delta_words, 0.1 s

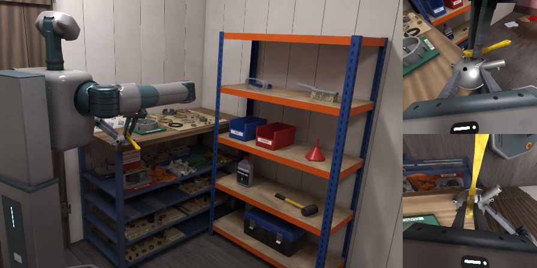R -397 548 1852, -34 91 23, -81 -16 -56, 21. L -467 565 1864, 75 65 11, 14 0 -99, 58. Base. Camera 1470, 1 28 96, 100 -4 0

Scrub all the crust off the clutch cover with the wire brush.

R left 11 down 4 near 7 tipaway 0 close 21 L down 12 tipnear 1 tipleft 1 close 1 B500500500
